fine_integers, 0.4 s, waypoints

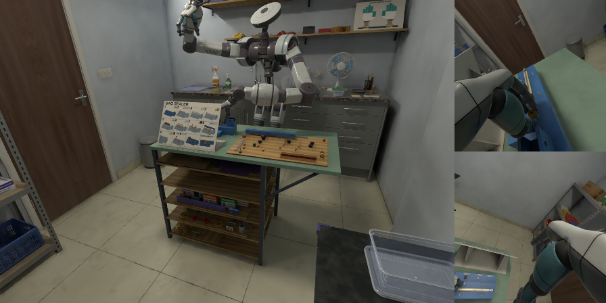R 649 -220 1495, 0 0 -100, 100 0 0, 119, tips 21 -14 152, 30 130 154, 6 130 155. L 613 -10 913, 1 -11 -99, -41 91 -10, 20, tips 21 -37 154, 34 -78 155, 9 -78 155. Base. Camera 1834 1043 1395, -70 -58 -41, -63 78 -4
64903,-22044,149532,22200,22228,25,11900,2126,-1359,15190,2995,12957,15361,573,13026,15452,61272,-1037,91308,6498,-30527,1719,2041,2137,-3739,15358,3372,-7833,15483,868,-7807,15465,0,0,0

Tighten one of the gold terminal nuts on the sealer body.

64948,-22072,149464,22206,22233,16,11900,2125,-1353,15192,2996,12954,15362,572,13023,15453,60989,-1249,91267,10125,-29600,1695,1912,2115,-3772,15355,3376,-7830,15485,903,-7865,15495,4,-1,1
